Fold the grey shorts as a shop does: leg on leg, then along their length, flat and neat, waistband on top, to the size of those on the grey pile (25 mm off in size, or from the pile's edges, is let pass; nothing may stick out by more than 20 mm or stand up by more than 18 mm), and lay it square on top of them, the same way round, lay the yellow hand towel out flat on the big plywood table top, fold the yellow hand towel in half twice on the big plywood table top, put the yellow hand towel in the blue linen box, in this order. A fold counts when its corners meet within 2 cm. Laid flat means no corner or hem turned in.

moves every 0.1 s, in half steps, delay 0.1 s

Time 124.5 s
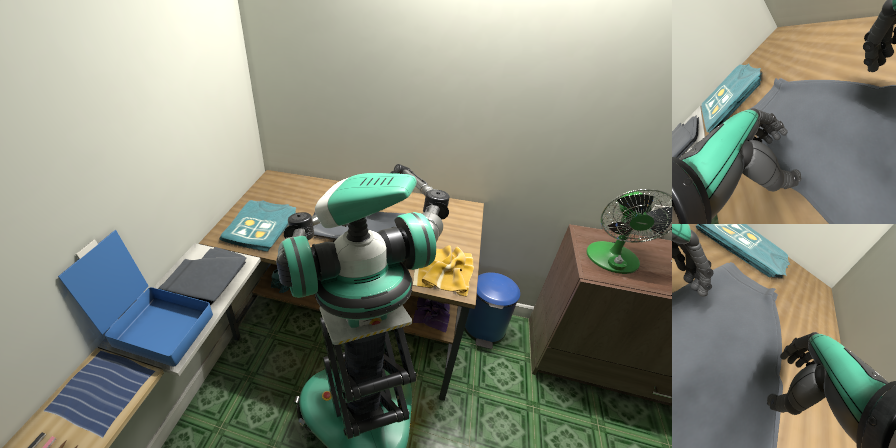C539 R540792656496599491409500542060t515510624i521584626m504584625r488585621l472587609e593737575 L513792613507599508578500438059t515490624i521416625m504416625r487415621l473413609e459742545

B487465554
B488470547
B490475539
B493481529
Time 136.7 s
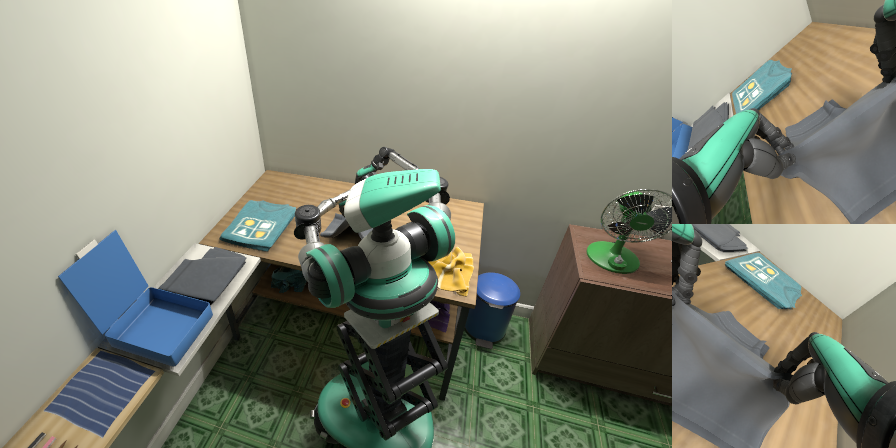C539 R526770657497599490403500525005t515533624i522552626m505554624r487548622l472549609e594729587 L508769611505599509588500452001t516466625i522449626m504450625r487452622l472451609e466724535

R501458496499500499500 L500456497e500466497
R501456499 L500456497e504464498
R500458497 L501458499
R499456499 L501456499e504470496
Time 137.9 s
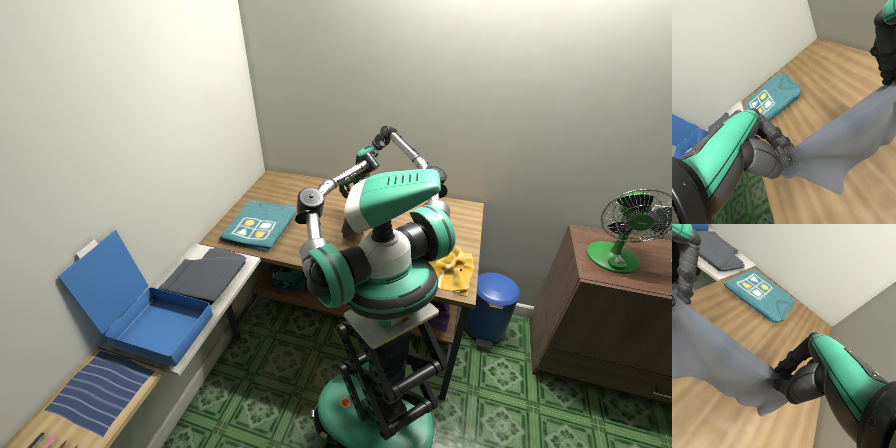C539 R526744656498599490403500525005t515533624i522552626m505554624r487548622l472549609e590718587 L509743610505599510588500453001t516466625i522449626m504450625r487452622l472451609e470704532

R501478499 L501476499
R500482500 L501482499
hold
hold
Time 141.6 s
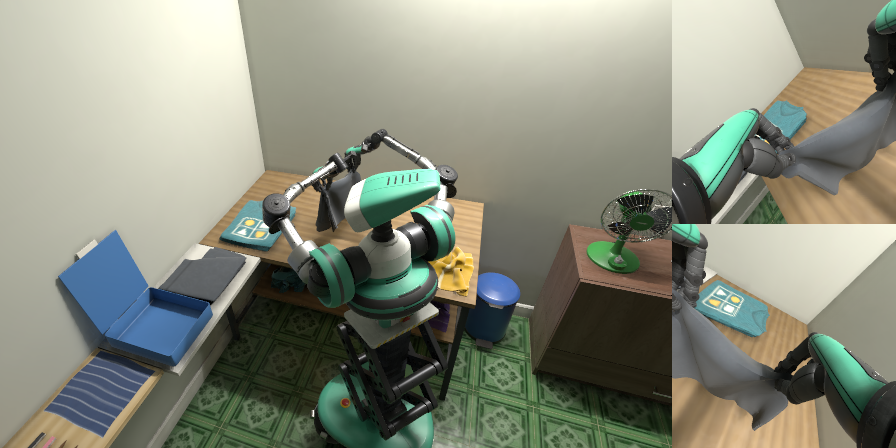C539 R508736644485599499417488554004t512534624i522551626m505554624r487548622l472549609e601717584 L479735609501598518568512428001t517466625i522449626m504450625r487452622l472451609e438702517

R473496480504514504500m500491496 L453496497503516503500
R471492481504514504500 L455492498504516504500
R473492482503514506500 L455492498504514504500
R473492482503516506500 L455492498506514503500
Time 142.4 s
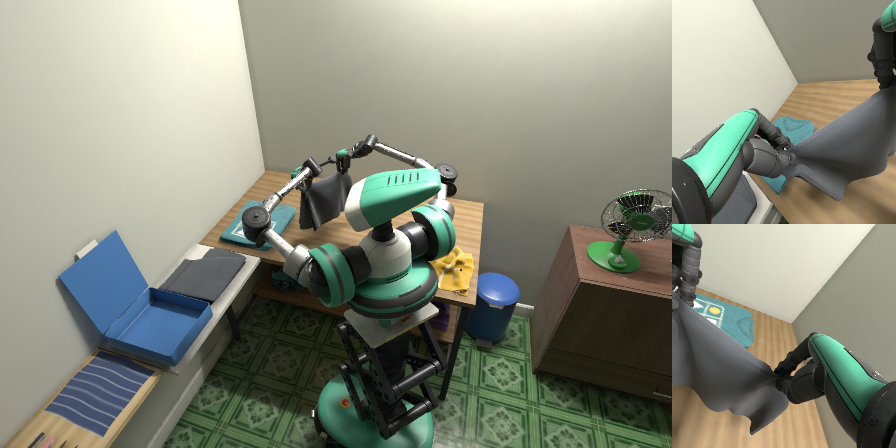C539 R496734637479597508431479570003t511535624i522550626m505555625r487550622l472549609e599715584 L459733608500597524550521416001t518465625i522449626m504450625r487452622l472451609e423707504

R474492481503514506500r501497499e486488503 L453494497504514504500
R474492481503514506500e487484502 L453492497504514501500e478508471
R477494484503512503500 L460494498504512501500
R480492486503510503500 L466492498503510503500
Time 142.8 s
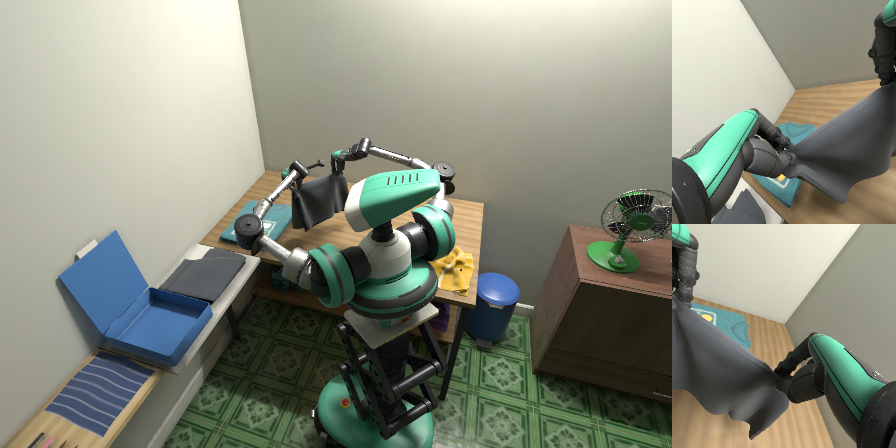C539 R490733633477596513440475576003t511535624i522550626m505555625r487550623l472549609e597713585 L449732608501596526540524412001t518465625i522449626m504450625r487452622l472451609e419709498

R486496489501508501500 L476496496503508503500
R493496493501506501500 L483496498503506503500
R497496497501504501500
L497498500
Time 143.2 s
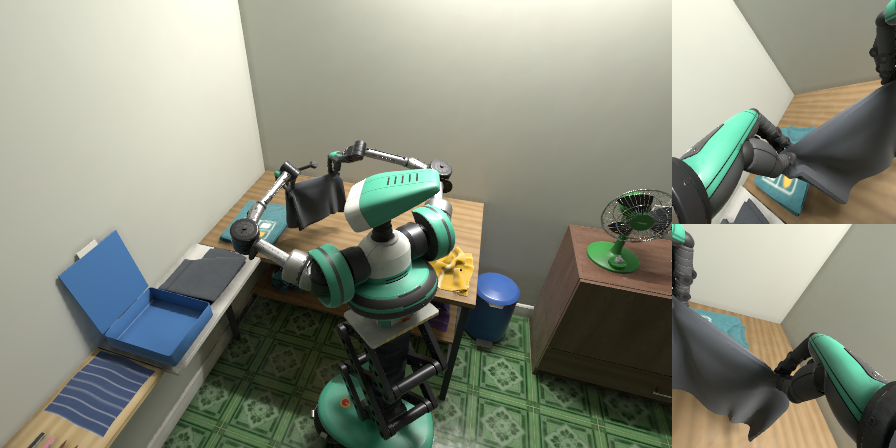C539 R487732631476596515444474579003t511535624i522550626m505555625r487550623l472549609e595712585 L445731608500596528535526410001t518465625i522448626m504450625r487452622l472451609e417710496

Rm499489495
hold
Rm500489495 L500498497
Rt509535483 B501500502
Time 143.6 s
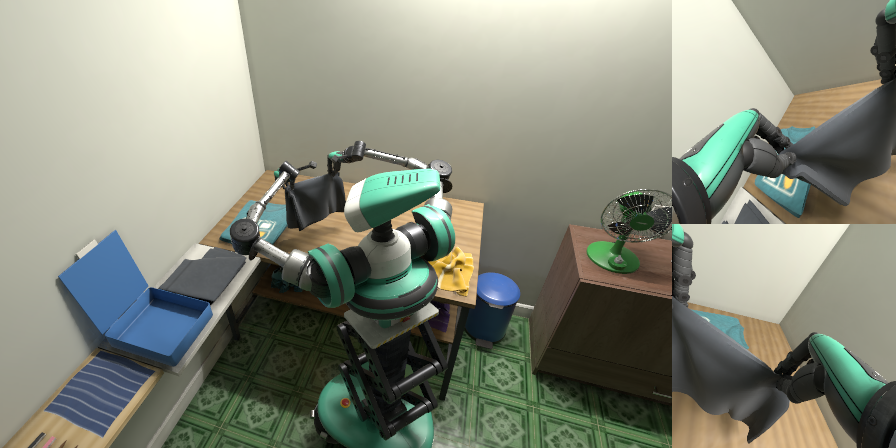C539 R487732631476596515444474579003t510535624i522550626m503555625r487550623l472549609e595712585 L445731608500596528535526410001t518465625i522448626m504450625r487452622l472451609e417710496

B504501509
B509504520
B515506531
B521508542
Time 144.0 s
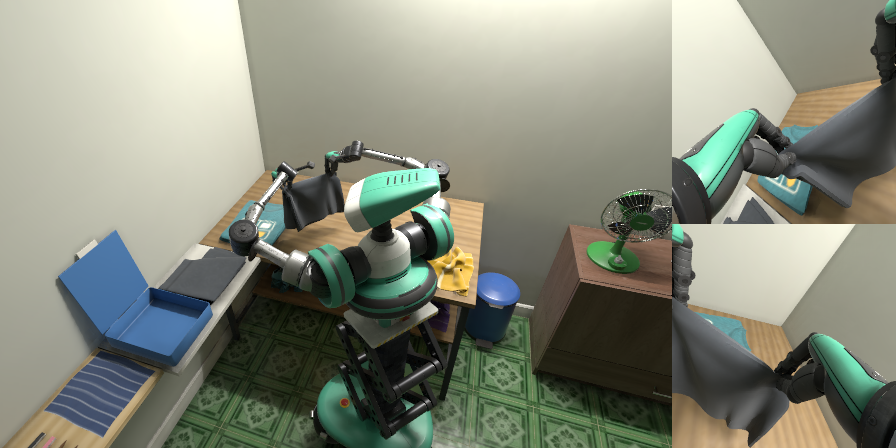C539 R480732631475596515441473576003t510535624i522550626m504555625r487550623l472549609e586712591 L438730606499596528538527411001t518465625i522448626m504450625r487452622l472451609e413710492

B526510551
B529512560
B532513567
B534514572
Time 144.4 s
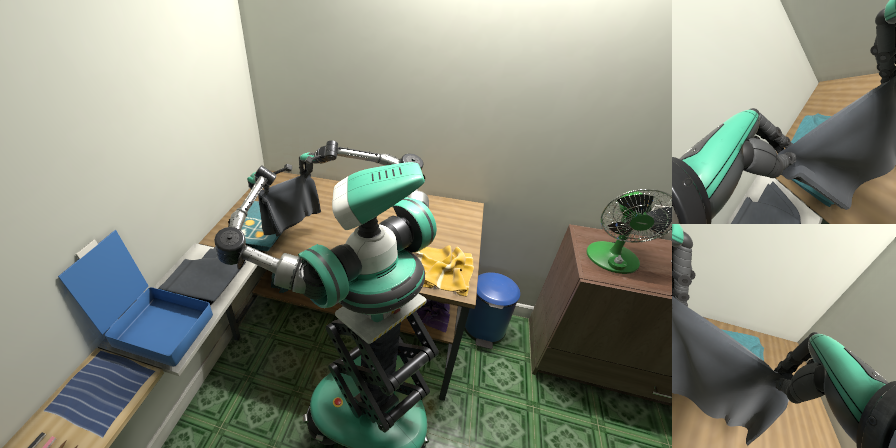C539 R446732628474596510430474566003t511535624i522551626m504555625r487550623l472549609e555712606 L409731597494596527552526419001t518465625i522448626m504450625r487452622l472451609e402710479

R500498497 B536515574
B537516575
B536516575
B534515572
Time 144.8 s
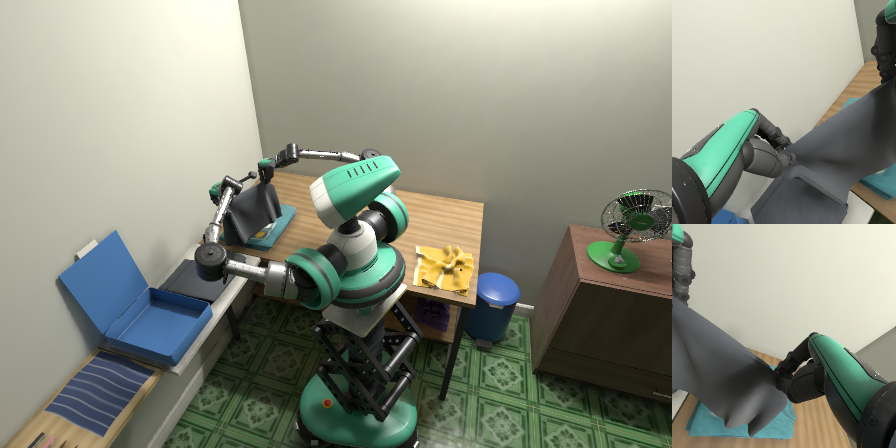C539 R402732615472596504417474549003t512535624i522551626m504555625r487549622l472549609e513712617 L372731576489596526568526432001t517465625i522448626m504450625r487452622l472451609e392710460

B532513567
L504494496500500500500 B530512560
B526510552
B521508542
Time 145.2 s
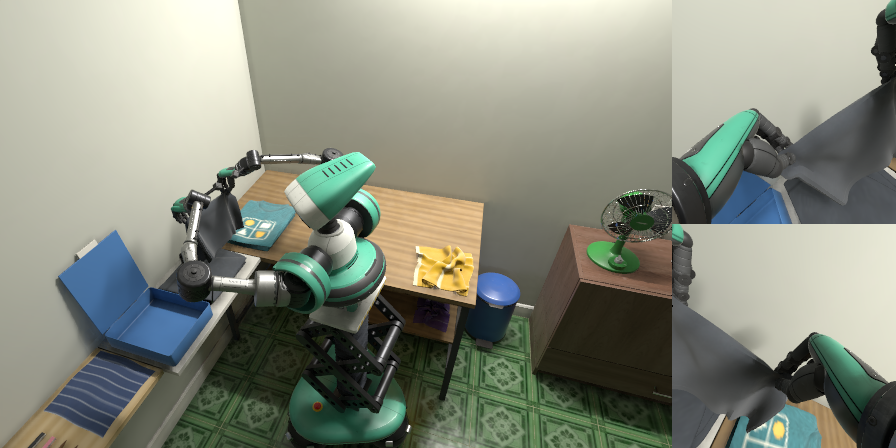C539 R367732595472596499409474533003t512535624i522551626m504555625r487548622l472549609e478712619 L345731552484596523580526446001t517465624i522448626m504450625r487452622l472451609e387710443

B515506532
B510504520
B504501509
hold
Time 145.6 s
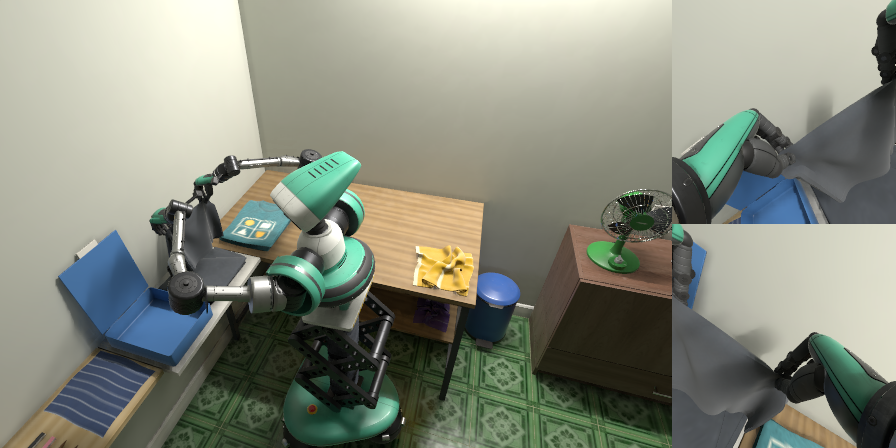C539 R353732585472596497407474525003t513535624i522551626m504555625r487548622l472549609e465712618 L334731540483596522584526453001t517465624i522448626m504450625r487452622l472451609e386710436

hold
hold
hold
hold
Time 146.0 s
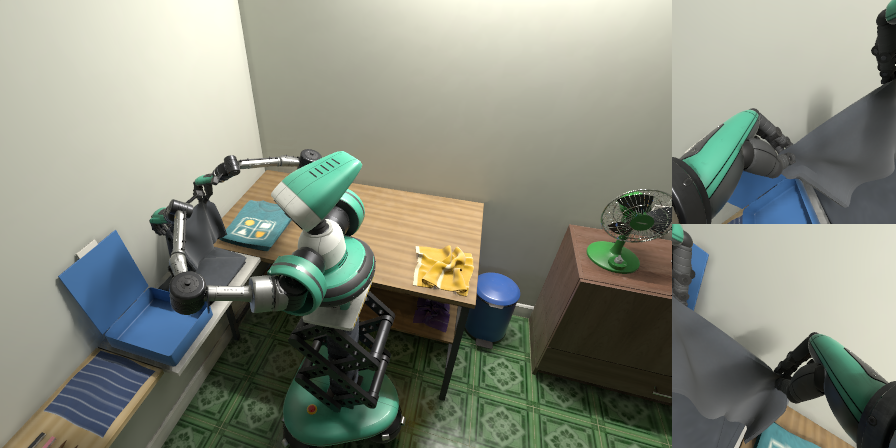C539 R354732585472596497407474525003t513535624i522551626m504555625r487548622l472549609e465712618 L335731540482596522584526453001t517465624i522448626m504449625r487452622l472451609e386710436

hold
hold
R503498500 L503498500
hold
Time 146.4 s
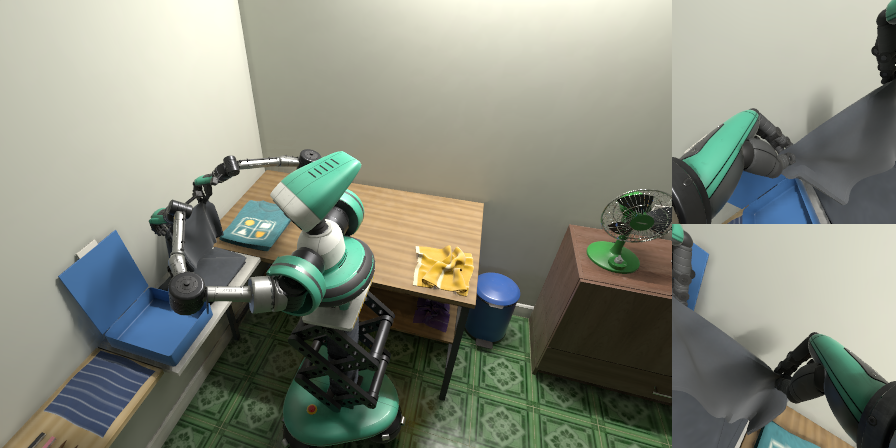C539 R353732585472596497407474525003t513535624i522551626m504555625r487548622l472549609e465712618 L335731540482596522584526453001t517465624i522448626m504449625r487452622l472451609e386710436

hold
hold
hold
hold
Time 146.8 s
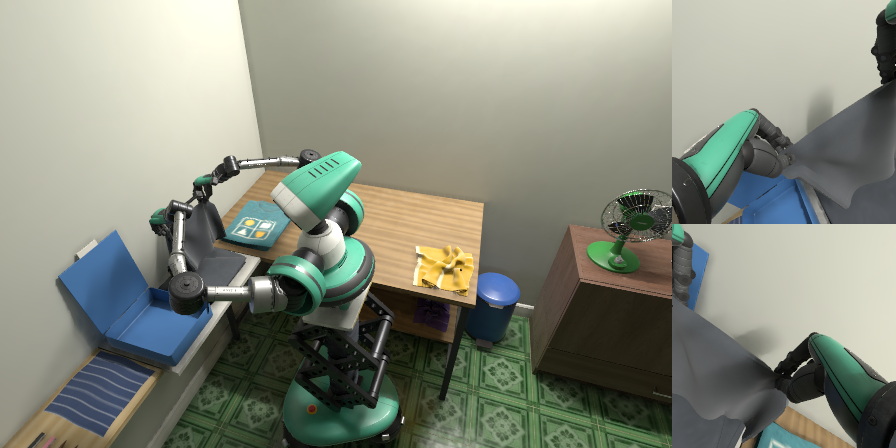C539 R353732585472596497407474525003t513535624i522551626m504555625r487548622l472549609e465712618 L335731540482596522584526453001t517465624i522448626m504449625r487452622l472451609e386710436

hold
hold
hold
hold
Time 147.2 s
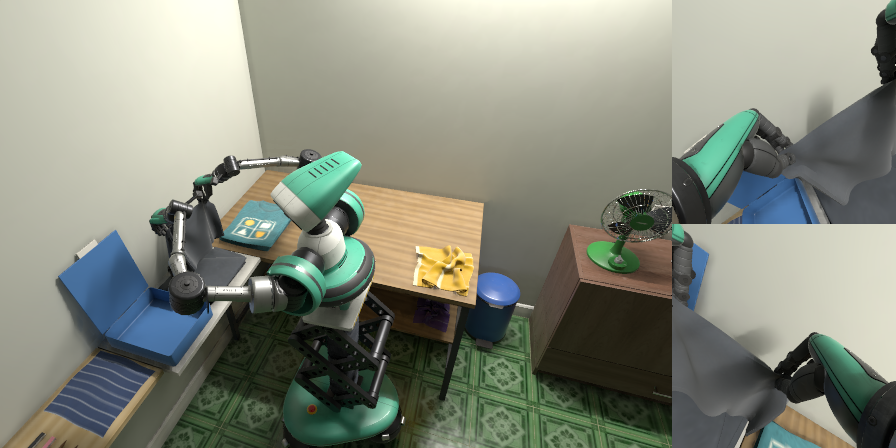C539 R353732585472596497407474525003t513535624i522551626m504555625r487548622l472549609e465712618 L335731540482596522584526453001t517465624i522448626m504449625r487452622l472451609e386710436

hold
hold
hold
hold
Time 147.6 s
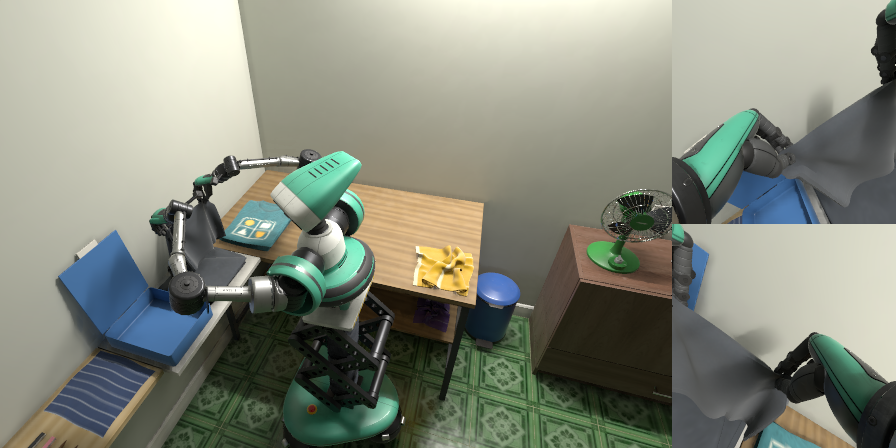C539 R353732585472596497407474525003t513535624i522551626m504555625r487548622l472549609e465712618 L335731540482596522584526453001t517465624i522448626m504449625r487452622l472451609e386710436

hold
hold
hold
hold
